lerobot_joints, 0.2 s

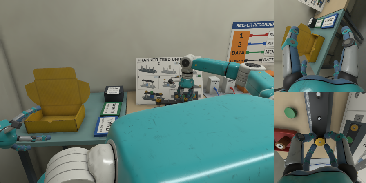R joints 81 52 -66 70 -91 93 -82, 576 -299 78, 1 0 -100, 45 -89 1, 34, tips 0 -24 123, 24 0 123, 0 24 123, -24 0 123. L joints 2 42 48 123 -82 88 -128, 373 426 182, 69 -62 -37, -71 -68 -19, 126, tips 0 73 123, 73 0 123, 0 -73 123, -73 0 123. Torso joints 397. Base. Camera -232 238 532, 88 -27 -40, -31 -95 -3
{"right_j1.pos": 81.1, "right_j2.pos": 52.0, "right_j3.pos": -66.2, "right_j4.pos": 70.0, "right_j5.pos": -90.8, "right_j6.pos": 93.1, "right_j7.pos": -82.4, "right_grip.pos": 27, "right_thumb_x.pos": 0.0, "right_thumb_y.pos": -23.8, "right_thumb_z.pos": 123.2, "right_index_x.pos": 23.6, "right_index_y.pos": 0.0, "right_index_z.pos": 123.3, "right_middle_x.pos": 0.0, "right_middle_y.pos": 23.5, "right_middle_z.pos": 122.8, "right_ring_x.pos": -24.2, "right_ring_y.pos": 0.0, "right_ring_z.pos": 123.1, "left_j1.pos": 1.9, "left_j2.pos": 42.2, "left_j3.pos": 47.8, "left_j4.pos": 123.1, "left_j5.pos": -81.7, "left_j6.pos": 87.8, "left_j7.pos": -128.3, "left_grip.pos": 100, "left_thumb_x.pos": 0.0, "left_thumb_y.pos": 72.7, "left_thumb_z.pos": 123.1, "left_index_x.pos": 72.8, "left_index_y.pos": 0.0, "left_index_z.pos": 123.1, "left_middle_x.pos": 0.0, "left_middle_y.pos": -72.8, "left_middle_z.pos": 123.1, "left_ring_x.pos": -72.8, "left_ring_y.pos": 0.0, "left_ring_z.pos": 123.1, "t1.pos": 397.1, "forward.pos": 0.0, "left.pos": 0.0, "turn_left.pos": 0.0}

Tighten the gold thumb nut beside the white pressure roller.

{"right_j1.pos": 81.1, "right_j2.pos": 52.0, "right_j3.pos": -66.3, "right_j4.pos": 69.8, "right_j5.pos": -90.7, "right_j6.pos": 93.2, "right_j7.pos": -108.8, "right_grip.pos": 27, "right_thumb_x.pos": 0.0, "right_thumb_y.pos": -23.1, "right_thumb_z.pos": 123.4, "right_index_x.pos": 24.0, "right_index_y.pos": 0.0, "right_index_z.pos": 123.4, "right_middle_x.pos": 0.0, "right_middle_y.pos": 23.4, "right_middle_z.pos": 122.7, "right_ring_x.pos": -23.5, "right_ring_y.pos": 0.0, "right_ring_z.pos": 123.0, "left_j1.pos": 1.9, "left_j2.pos": 42.2, "left_j3.pos": 47.8, "left_j4.pos": 123.1, "left_j5.pos": -81.7, "left_j6.pos": 87.8, "left_j7.pos": -128.3, "left_grip.pos": 100, "left_thumb_x.pos": 0.0, "left_thumb_y.pos": 72.7, "left_thumb_z.pos": 123.1, "left_index_x.pos": 72.8, "left_index_y.pos": 0.0, "left_index_z.pos": 123.1, "left_middle_x.pos": 0.0, "left_middle_y.pos": -72.8, "left_middle_z.pos": 123.1, "left_ring_x.pos": -72.8, "left_ring_y.pos": 0.0, "left_ring_z.pos": 123.1, "t1.pos": 397.1, "forward.pos": -0.1, "left.pos": 0.0, "turn_left.pos": 0.0}
